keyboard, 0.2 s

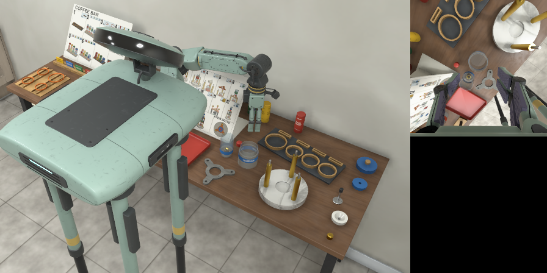R 203 1022 1252, 1 100 0, -1 0 -100, 76. Base. Camera 1253, 1 66 75, 100 -2 0

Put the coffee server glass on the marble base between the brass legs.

> a39 f6 w24 q7
